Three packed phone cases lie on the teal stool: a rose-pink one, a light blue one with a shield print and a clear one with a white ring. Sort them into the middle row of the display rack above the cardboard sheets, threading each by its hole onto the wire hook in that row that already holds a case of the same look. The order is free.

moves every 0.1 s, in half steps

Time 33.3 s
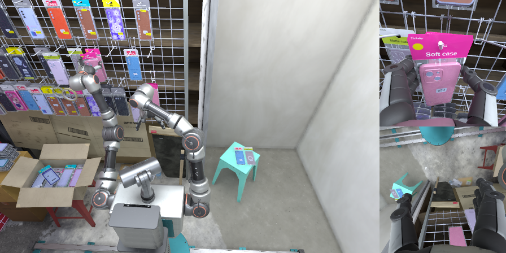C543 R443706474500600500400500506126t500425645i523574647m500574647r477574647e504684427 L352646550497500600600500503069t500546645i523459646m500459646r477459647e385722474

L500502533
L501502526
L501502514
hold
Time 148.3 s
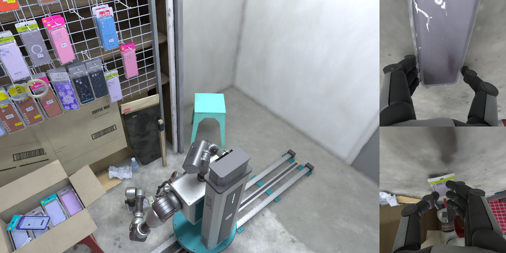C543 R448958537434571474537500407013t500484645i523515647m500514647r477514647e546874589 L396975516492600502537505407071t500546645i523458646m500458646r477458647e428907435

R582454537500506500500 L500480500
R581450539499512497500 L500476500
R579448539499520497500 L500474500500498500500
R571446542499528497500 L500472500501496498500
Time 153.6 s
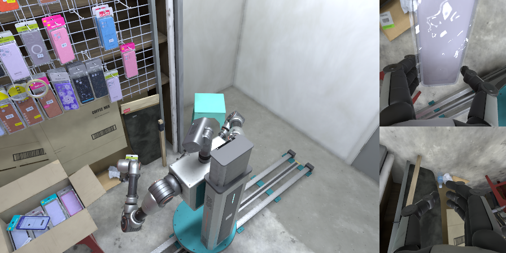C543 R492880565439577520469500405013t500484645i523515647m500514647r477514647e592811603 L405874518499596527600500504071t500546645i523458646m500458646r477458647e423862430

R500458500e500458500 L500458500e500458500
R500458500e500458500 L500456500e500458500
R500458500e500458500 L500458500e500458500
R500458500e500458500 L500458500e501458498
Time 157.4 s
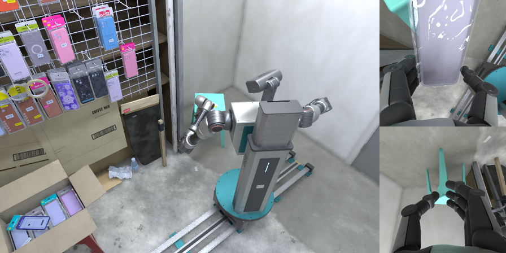C543 R640849631461577551420500440013t500484645i523515647m500514647r477514647e742779604 L541844643515596523584500446071t500546645i523458646m500458646r477458647e506829560

B530455452
B528461456
B526467462
L498500499501500498500 B523472467
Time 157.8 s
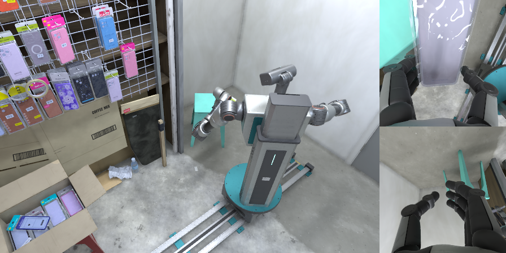C543 R672849640469577556413500451013t500484645i523515647m500514647r477514647e770779599 L576844665518596521576500435071t500546645i523458646m500458646r477458647e529829587

B520478473
B515484479
B510489486
B505495493
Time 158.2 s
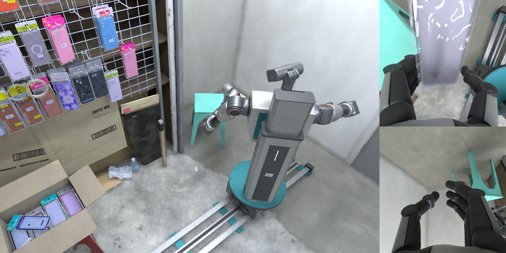C543 R687849643473577558410500457013t500484645i523515647m500514647r477514647e782779596 L593844675519596519571500430071t500546645i523458646m500458646r477458647e541829600

hold
hold
hold
hold
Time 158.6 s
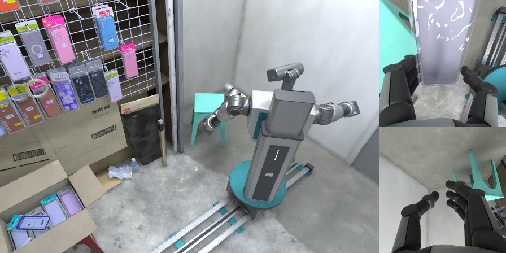C543 R688849643473577558409500458013t500484645i523515647m500514647r477514647e783779596 L594844675520596520571500429071t500546645i523458646m500458646r477458647e542829601

hold
L492502502498492499500e492496498
L484504505499484497500e486494497
L476504507497478496500
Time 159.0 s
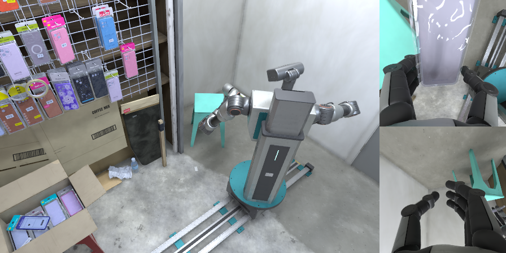C543 R688849643473577558409500458013t500484645i523515647m500514647r477514647e783779596 L592844676519596520575499434071t500546645i523458646m500458646r477458647e540828600

L471504507496472495500
L468506510496466495500
L467508512496464495500
L467508512495466497500
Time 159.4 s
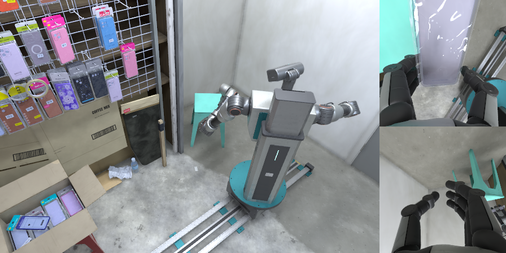C543 R688849643473577558409500458013t500484645i523515647m500514647r477514647e783779596 L585846678518596521589494454071t500546645i523458646m500458646r477458647e541830598

L465508511495466497500
L465508511496464495500
L466506509496466495500
L465506511496466495500
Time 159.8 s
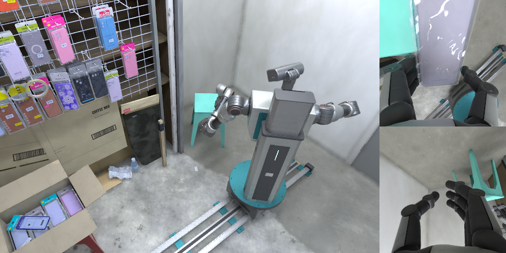C543 R688849643473577558409500458013t500484645i523515647m500514647r477514647e783779596 L577847680516596522597489479071t500546645i523458646m500458646r477458647e543831596

L467506512496466495500
L467506512496466495500
L467506512495466497500e505500503
L467508512495464497500
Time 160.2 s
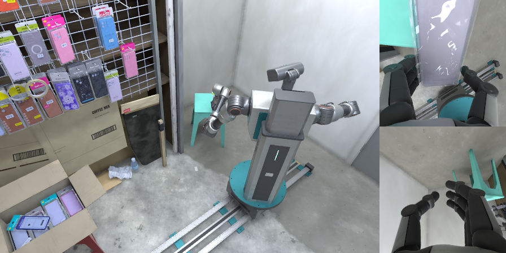C543 R688849643473577558409500458013t500484645i523515647m500514647r477514647e783779596 L570849683513597522599485506071t500546645i523458646m500458646r477458647e545832596

L465508511496464495500
L465506511496466495500
L465506511495466497500
L467506512495466497500
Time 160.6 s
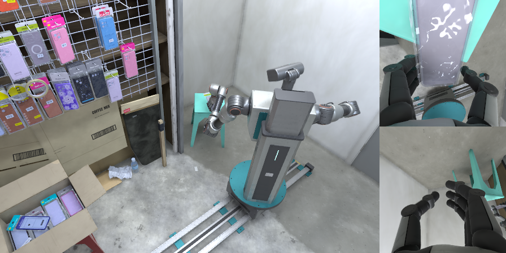C543 R688849643473577558409500458013t500484645i523515647m500514647r477514647e783779596 L563850685512597521594482529071t500546645i523458646m500458646r477458647e548833597

L467508512496466495500
L467508512496466495500
L465506511495466497500
L465506511495466497500e504498514
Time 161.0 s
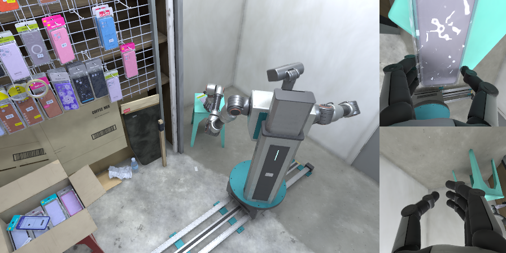C543 R688849643473577558409500458013t500484645i523515647m500514647r477514647e783779596 L554852688509598520580481556071t500546645i523458646m500458646r477458647e551833600

L467506512496464495500e502498513
L467506512496464495500
L467506512496466495500
L465508511495466497500
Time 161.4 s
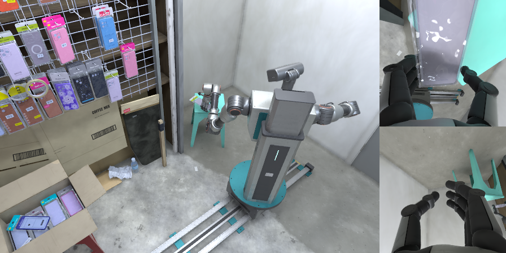C543 R688849643473577558409500458013t500484645i523515647m500514647r477514647e783779596 L547854690508598518562481576071t500546645i523458646m500458646r477458647e552832603

L465508511495466497500
L467506512496468495500
L471508512496472498500
L476518510498480499500
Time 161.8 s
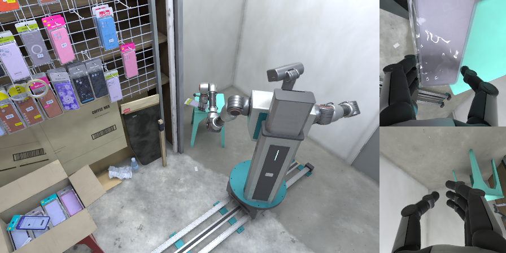C543 R688849643473577558409500458013t500484645i523515647m500514647r477514647e783779596 L539855693507598517541482590071t500546645i523458646m500458646r477458647e554831607

L480530508498488499500
L484538505
L488538505e491500491
L494530503
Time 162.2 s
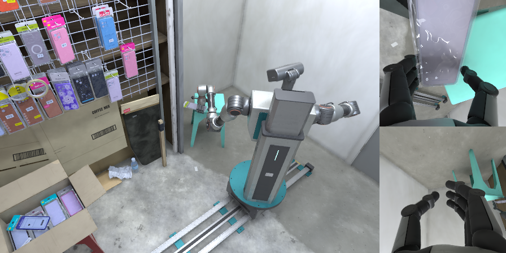C543 R688849643473577558409500458013t500484645i523515647m500514647r477514647e783779596 L536863694507599516536483592071t500546645i523458646m500458646r477458647e553831607

L497522501
L500518500
L500516500
hold
